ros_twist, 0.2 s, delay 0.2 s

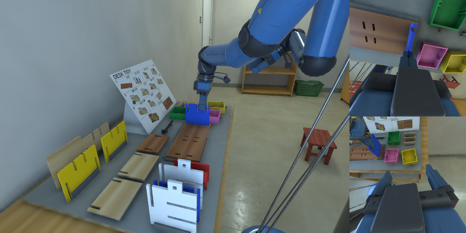R 304 -473 1060, 72 26 -64, 34 -94 1, 94. L 465 -193 935, 8 2 -100, 17 -99 0, 5. Base. Camera 188 583 1267, 43 -80 -42, -89 -46 -4

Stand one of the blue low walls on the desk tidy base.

right_twist: {linear: {x: 0.000, y: 0.000, z: 0.000}, angular: {x: 0.00, y: 0.00, z: 0.00}}
right_gripper: {position: 0.094}
left_twist: {linear: {x: 0.000, y: 0.000, z: 0.000}, angular: {x: 0.00, y: 0.00, z: 0.00}}
left_gripper: {position: 0.018}
cmd_vel: {linear: {x: 0.000, y: 0.000}, angular: {z: 0.00}}
